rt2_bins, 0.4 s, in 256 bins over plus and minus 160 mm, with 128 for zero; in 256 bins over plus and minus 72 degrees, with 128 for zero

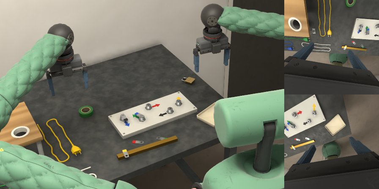R 741 -178 1068, 0 0 -100, 0 -100 0, 110. L 753 368 1097, 0 0 -100, 0 -100 0, 110. Camera -665 493 2046, 78 -22 -58, -30 -95 -6

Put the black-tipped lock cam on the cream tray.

0 129 132 126 128 128 128 107 128 128 128 128 128 128 0
